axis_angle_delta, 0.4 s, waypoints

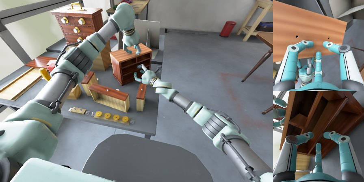R 686 141 876, 69 71 -14, -10 -10 -99, 35, tips 0 -25 147, 22 13 147, -22 13 146. L 733 182 992, 48 -3 -88, 88 -6 48, 32, tips 0 23 147, 21 -12 146, -21 -11 147. Base. Head 13 47. Camera 103 19 1322, 66 16 -73, 23 -97 0

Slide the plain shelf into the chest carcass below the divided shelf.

right position: 1.4 1.2 0.0; rotation: -0.43 -0.55 0.72 0.9; thumb: 0.0 -0.1 0.0; index: 0.0 0.0 0.0; middle: 0.0 0.1 0.0
left position: 0.0 0.0 -1.0; rotation: 0.27 0.96 0.03 0.6; gripper: 4.2; thumb: 0.0 0.0 0.0; index: 0.0 -0.9 0.2; middle: -0.3 -1.2 0.2
base: 0.0 0.0 0.0
